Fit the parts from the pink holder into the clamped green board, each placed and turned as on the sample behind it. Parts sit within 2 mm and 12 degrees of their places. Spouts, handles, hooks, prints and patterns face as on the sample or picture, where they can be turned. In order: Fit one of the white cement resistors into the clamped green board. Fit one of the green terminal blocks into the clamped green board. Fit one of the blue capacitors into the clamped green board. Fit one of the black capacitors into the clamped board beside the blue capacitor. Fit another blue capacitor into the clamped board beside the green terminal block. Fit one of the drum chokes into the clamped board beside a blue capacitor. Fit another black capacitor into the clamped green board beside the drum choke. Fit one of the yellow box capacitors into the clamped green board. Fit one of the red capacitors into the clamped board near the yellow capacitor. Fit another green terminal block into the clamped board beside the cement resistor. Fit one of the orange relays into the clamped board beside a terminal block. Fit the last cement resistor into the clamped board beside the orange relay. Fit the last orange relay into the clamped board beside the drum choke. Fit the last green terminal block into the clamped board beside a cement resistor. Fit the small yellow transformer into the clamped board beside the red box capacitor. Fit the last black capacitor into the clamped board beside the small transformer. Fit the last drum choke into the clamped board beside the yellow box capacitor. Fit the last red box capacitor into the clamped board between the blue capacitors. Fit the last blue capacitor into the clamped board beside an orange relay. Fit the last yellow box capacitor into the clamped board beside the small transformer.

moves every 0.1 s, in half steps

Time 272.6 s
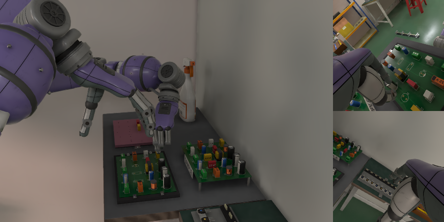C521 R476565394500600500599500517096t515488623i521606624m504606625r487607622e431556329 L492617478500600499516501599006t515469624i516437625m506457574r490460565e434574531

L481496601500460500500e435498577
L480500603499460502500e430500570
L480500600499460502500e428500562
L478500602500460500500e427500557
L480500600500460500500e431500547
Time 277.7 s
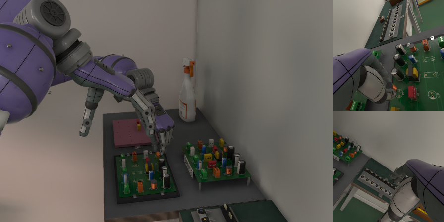C521 R476565394500600500599500517096t515488623i521606624m504606625r487607622e431556329 L492622478501600499434502575003t515466624i516440625m507455563r490458556e420571546

L499528502
L500514500
hold
L500500500
Lt503483494r500499499
hold
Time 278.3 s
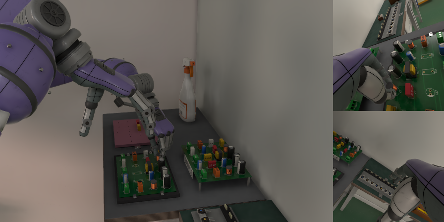C521 R476565394500600500599500517096t515488623i521606624m504606625r487607622e431556329 L492625478502600499434502575003t515466624i516440625m507455563r490458556e420573546

hold
L502502501
L501506503
L502510501
L500510500
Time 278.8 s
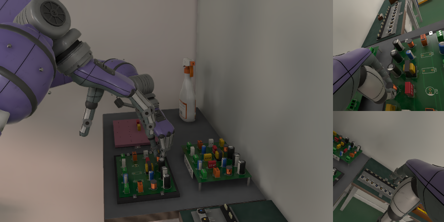C521 R476565394500600500599500517096t515488623i521606624m504606625r487607622e431556329 L492626479502600499434502575003t515466624i516440625m507455563r490457555e420574546

L500510500
L500510500e500498500
L500508500
hold
hold
L500500500t501492498i501509498
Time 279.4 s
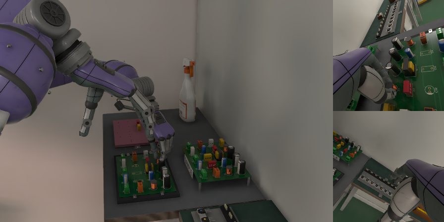C521 R476565394500600500599500517096t515488623i521606624m504606625r487607622e431556329 L492627478502600499434502575003t515466624i516439626m507455563r490457555e420574546

Lt500501500i500501500
Li500499500
Lt500501500i500499500
Lt500501500i500498500
Lt501502500i500497500
Lt500506500i499494499m500500502r500502504
